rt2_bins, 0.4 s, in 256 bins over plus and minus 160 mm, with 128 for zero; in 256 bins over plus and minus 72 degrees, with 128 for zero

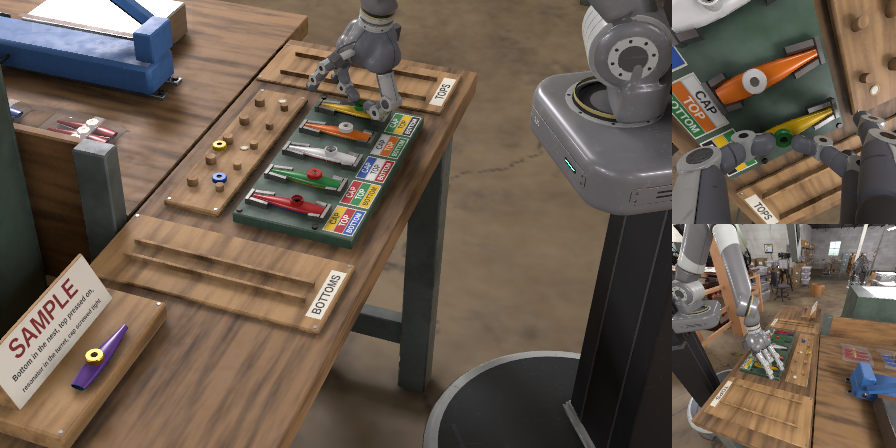R 362 -355 24, 9 -14 -99, 49 -86 17, 18, tips 0 -22 158, 30 99 175, 0 19 160, -30 96 176. Base. Camera 790 1213 976, -19 -78 -60, -97 23 1

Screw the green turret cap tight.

0 127 128 127 129 128 50 250 128 128 128 128 128 128 128 128 128 128 128 128 128 128 128
